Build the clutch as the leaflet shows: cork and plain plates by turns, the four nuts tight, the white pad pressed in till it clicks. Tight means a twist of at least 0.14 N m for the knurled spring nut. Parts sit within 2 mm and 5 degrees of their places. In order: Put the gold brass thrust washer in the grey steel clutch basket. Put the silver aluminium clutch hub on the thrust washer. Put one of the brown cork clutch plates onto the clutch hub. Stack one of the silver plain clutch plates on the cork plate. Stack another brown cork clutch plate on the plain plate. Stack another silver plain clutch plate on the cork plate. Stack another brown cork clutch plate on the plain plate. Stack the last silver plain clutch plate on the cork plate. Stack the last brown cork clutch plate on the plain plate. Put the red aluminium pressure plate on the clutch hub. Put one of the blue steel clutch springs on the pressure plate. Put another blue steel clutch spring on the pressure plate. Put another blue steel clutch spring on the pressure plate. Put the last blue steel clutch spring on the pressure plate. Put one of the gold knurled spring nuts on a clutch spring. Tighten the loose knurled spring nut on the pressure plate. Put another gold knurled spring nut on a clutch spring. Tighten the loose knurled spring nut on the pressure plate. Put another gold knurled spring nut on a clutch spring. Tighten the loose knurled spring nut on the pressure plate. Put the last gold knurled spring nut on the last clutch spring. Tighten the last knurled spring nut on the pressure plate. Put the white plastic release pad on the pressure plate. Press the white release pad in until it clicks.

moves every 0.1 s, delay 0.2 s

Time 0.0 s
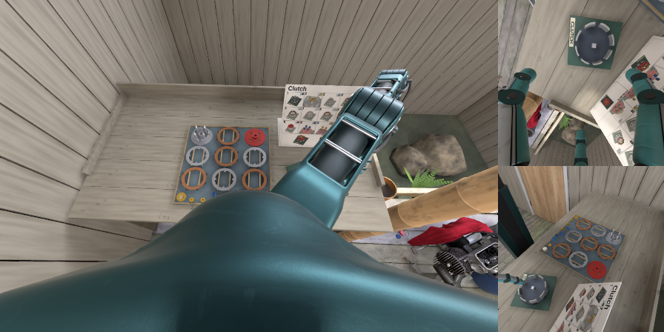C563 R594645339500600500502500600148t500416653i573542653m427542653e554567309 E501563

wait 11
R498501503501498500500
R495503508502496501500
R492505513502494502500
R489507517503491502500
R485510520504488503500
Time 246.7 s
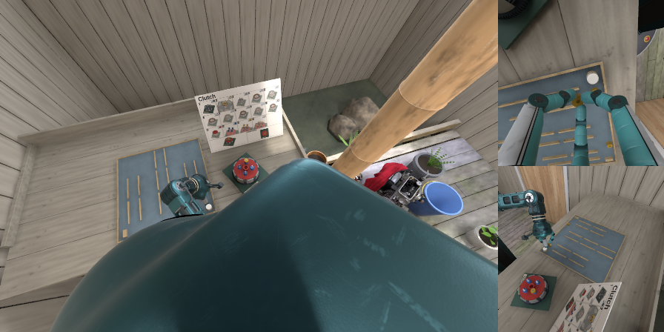C563 R450696313500600499457499410014t500483652i508505650m484509652e483644245 E447563

R545490528500493500500t499509496i500501500m510489494
R545491528500493500500t499510496m510489494
R545494528501493499500t499510496m510489494
R544497527501493499500t499510496m510489494
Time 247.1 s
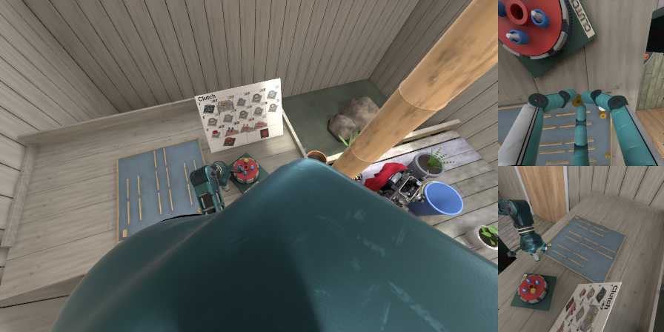C563 R470692325500600499467499406014t500483652i508505650m484509652e485644247 E447563

R541499526501493499500t499509496m510489494
R533500520501495500500t499509495m510489493
R522501513500497500500t499509495m510489493
R511501507500498499500t499508497i501501501m508490495
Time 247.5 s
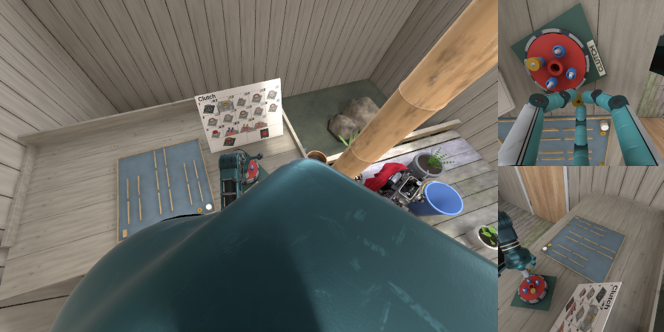C563 R489691337500600500477500403014t500483652i509505650m484509652e487643255 E447563

Rt499507497m506492496
Rt499507497m506492496
Rt499508496m508492495
Rt500505498i502501501m505494498
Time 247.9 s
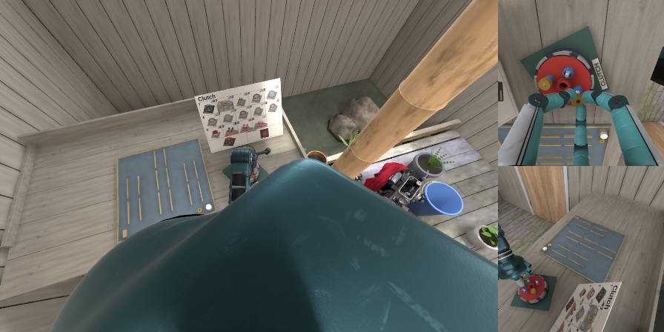C563 R495691341500600500480500402015t500482653i509505651m484509652e489642258 E447563

Rm505494498
R500501500i498499498m505495497
R499503500m506495497
R499505501m506495497
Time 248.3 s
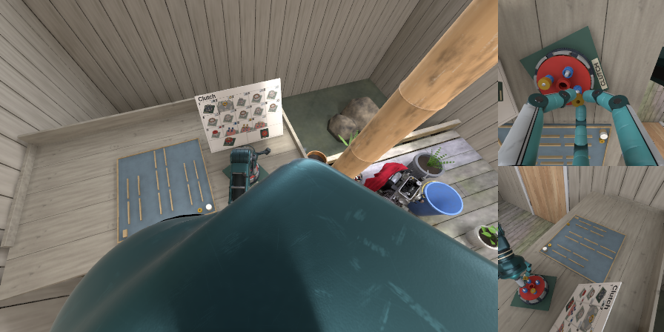C563 R495691341500600500480500402017t500482652i511506652m483510653e489642258 E447563

R499505501i499500500m506494497
R499505501t500507497i498499499m507493496
R500506500i497498499m508493496
R500506500m508493496
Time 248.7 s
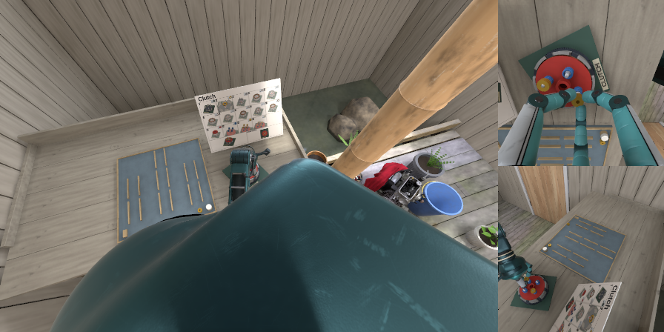C563 R495693341500600500480500402016t500482653i510506650m483510652e489642258 E447563

R500505500m508493496
Ri498499499m508493496
Ri497499499m509492495
Rt499508497i496498498m510491495
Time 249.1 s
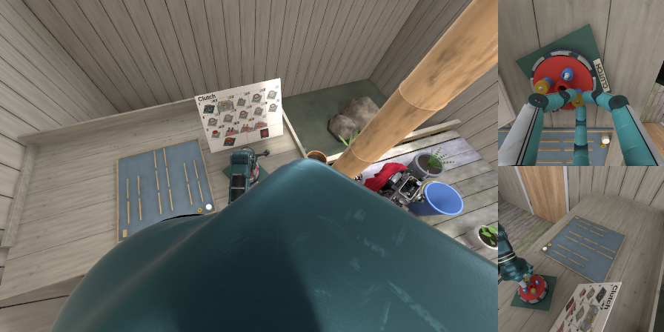C563 R495695341500600500480500402015t500483652i509505651m483510652e489642258 E447563

Rm510491495
R500501500500502500500t499509496i494497497m511491494
R500501500500508500500m510491494
R499501500500514500500m510491494
R499501500500518500500t499509496m510491494
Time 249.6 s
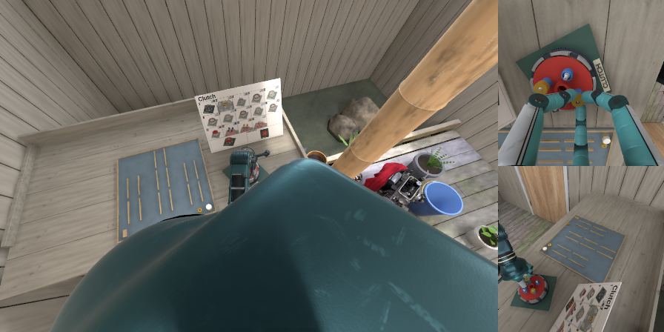C563 R495695341500600500477500403015t500483652i509505650m483510652e488642258 E447563

R499501500500518500500t499509496i495498497m510491494
R499501500500518500500t499509496m510491494
R499501500500518500500t499509496m510491494
R499501500500518500500t499509496m510491494
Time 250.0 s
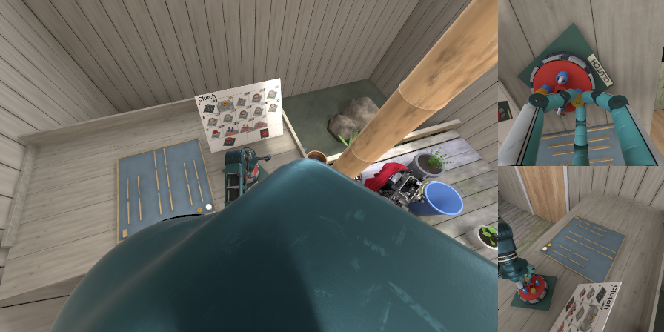C563 R495695341500600500454500411014t500483652i509505650m483510652e488642259 E447563

R499501500500518500500t499509496i495498498m510491494
R499501500500518500500t499509496i495498498m510491494
R499501500499518500500t499509496i495498498m510491495
R499501500499518500500t499509496i495498498m510491495
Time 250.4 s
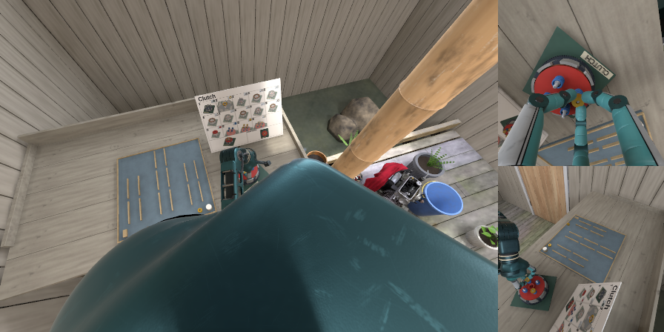C563 R494695341500600501432500427015t500483652i509505650m483510652e487641261 E447563

R499500501500518500500t499509496m510491494
R499501501500518499500t499509496m510491494
R499501501500518499500t499509496i495498497m510491494
R499501500500518500500t499508496i495498497m510491494
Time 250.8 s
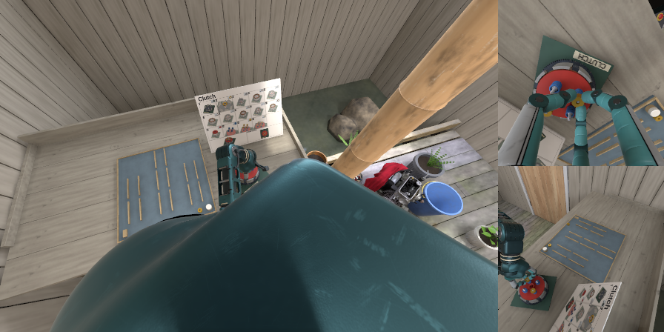C563 R494695340500600501415500447015t500483652i509505650m483510652e485640265 E447563

R500501500499518500500t499509496i495498497m510491494
R500500501499518500500t499509496i495498498m510491495
R499500501500516500500t499509496i495498498m510491495
R500500501500509500500t499509496i495498498m510491495
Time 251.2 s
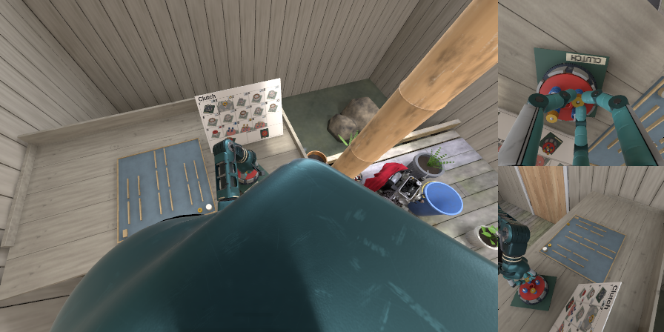C563 R494695340500600500404500472015t500483652i509505650m483510652e484639269 E447563

Rt499509496i495498497m510491494
Rt499509496i495498498m510491494
Rt499509496i495499498m510490494
R500501501t499506497i497499498m507493496
R501501504t500502499i499500499m502498499
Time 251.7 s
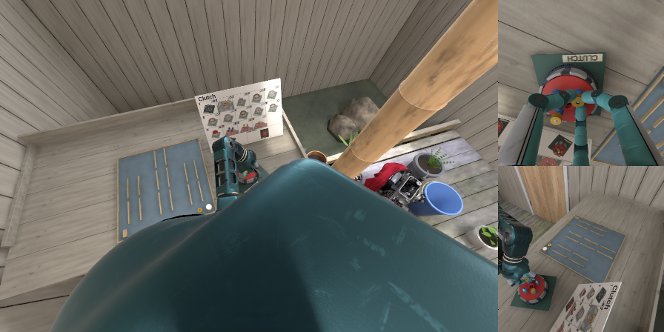C563 R494695340500600500401500483015t500483652i509505650m483510652e484638272 E447563

R501501506500494500500t500499500i501500500m499500500
R501501505500476501500t500498500m499501500
R500501503500459501500t500498500i500500499m498501500
R500501501500451500500t500498500i500500499
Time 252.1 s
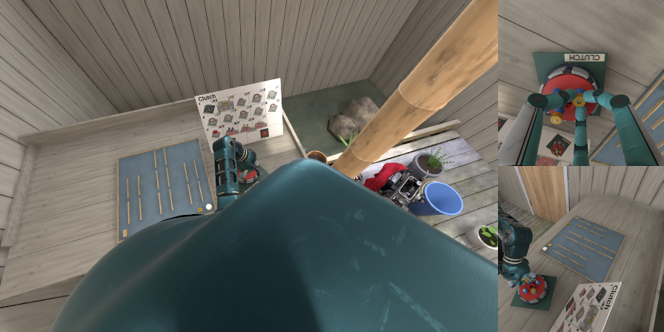C563 R494695342500600500403500475018t500482652i512507651m483510652e484637273 E447563

R500500500501450500500i499499499m499500500
R501500500501451500500i498499499m501499500
R501500501501456500500
R501500501501473500500i497498499
